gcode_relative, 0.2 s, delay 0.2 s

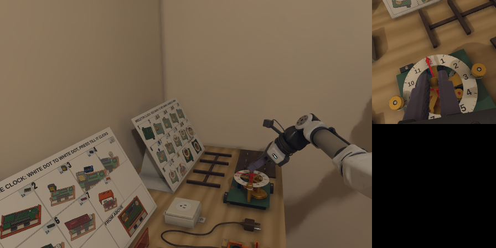R 747 -3 913, 70 -1 -71, -1 -100 0, 13. Base. Camera 570 791 1305, 45 -84 -29, -88 -47 -2

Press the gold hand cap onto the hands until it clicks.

G91 G1 X0.2 Y0.3 Z-3.8 A0.0 B0.0 C0.0 S7.3
